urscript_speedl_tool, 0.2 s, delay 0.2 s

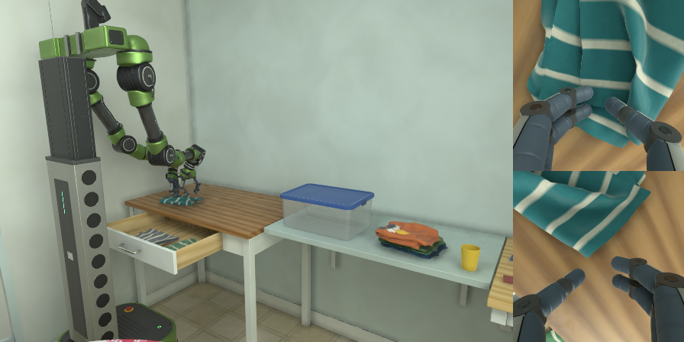R -386 532 2066, 8 98 19, 91 -15 39, 30, tips 0 -24 145, 12 23 146, -12 23 147. L -513 580 2194, 2 100 5, -14 5 -99, 13, tips 0 16 145, 12 -15 147, -12 -14 147. Base. Camera 1400, 0 20 98, 100 2 0

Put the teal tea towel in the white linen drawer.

speedl(in_tool([0.000, 0.000, 0.000, 0.00, 0.00, 0.00]), a=5) # right
rq_move(195) # right
set_thumb([0.000, 0.000, 0.000]) # right
set_index([0.000, 0.000, 0.000]) # right
set_middle([0.000, 0.000, 0.000]) # right
speedl(in_tool([-0.001, 0.005, -0.002, -0.04, -0.02, 0.00]), a=5) # left
rq_move(193) # left
set_thumb([0.000, 0.016, 0.002]) # left
set_index([0.000, -0.013, 0.000]) # left
set_middle([0.000, -0.017, 0.002]) # left
set_base([0.000, 0.000, 0.00])
